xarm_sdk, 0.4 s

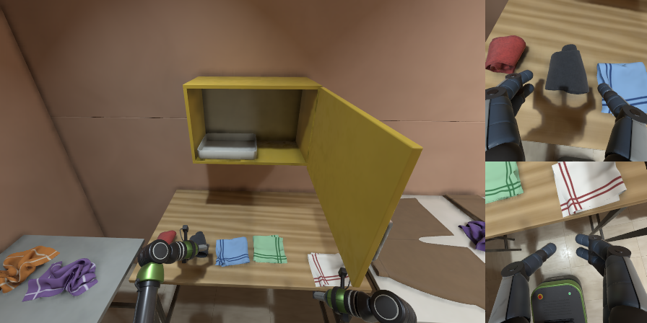R 526 -256 859, 53 3 -85, -10 -99 -9, 29, tips 0 -24 145, 12 22 146, -12 22 146. L 700 239 863, 71 5 -71, 7 -100 0, 99, tips 0 59 146, 12 -57 147, -12 -58 147. Base. Head 3 29. Camera 124 5 1582, 88 4 -48, 5 -100 0
right.set_servo_cartesian([525.5, -255.9, 859.2, -173.9, -31.4, -8.7])
right.set_gripper_position(196)
right.move_thumb(0.0, -23.7, 145.0)
right.move_index(11.5, 22.3, 146.5)
right.move_middle(-11.5, 22.5, 146.3)
left.set_servo_cartesian([700.1, 238.9, 863.4, -180.0, -45.1, 3.8])
left.set_gripper_position(669)
left.move_thumb(0.0, 58.7, 145.6)
left.move_index(11.5, -57.4, 146.7)
left.move_middle(-11.5, -58.1, 146.9)
base.move(0.0, 0.0, 0.0)
head.move(2.9, 28.5)

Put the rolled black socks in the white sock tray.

right.set_servo_cartesian([526.0, -256.0, 868.1, -173.9, -31.4, -8.7])
right.move_index(11.5, 22.4, 146.4)
right.move_middle(-11.5, 22.6, 146.2)
left.set_servo_cartesian([700.0, 239.0, 863.6, -179.9, -45.1, 3.8])
left.set_gripper_position(673)
left.move_thumb(0.0, 58.8, 145.5)
left.move_index(11.5, -57.8, 146.7)
left.move_middle(-11.5, -58.4, 146.9)
base.move(-0.1, 0.0, 0.0)
